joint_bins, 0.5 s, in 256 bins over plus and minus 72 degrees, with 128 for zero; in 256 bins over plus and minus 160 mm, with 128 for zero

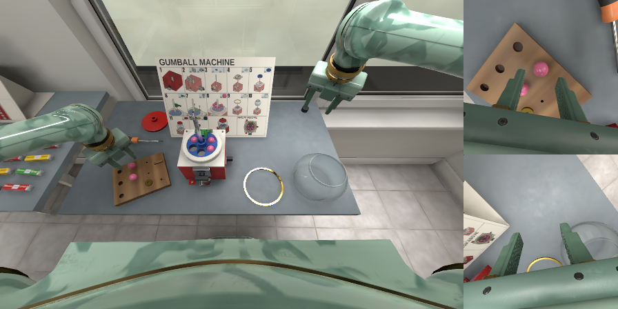R joints 106 51 -95 109 115 -107 -59, 518 -264 228, 18 -11 -98, -50 -87 1, 54. L joints 74 72 -86 115 96 -90 -55, 416 373 72, 3 7 -100, 80 -60 -1, 44. Torso joints 279. Base. Head 0 60. Camera 157 0 557, 50 0 -86, -1 -100 0

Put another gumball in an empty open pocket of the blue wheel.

128 128 128 128 128 128 128 125 121 125 127 123 119 138 124 101 128 128 128 128 128 128
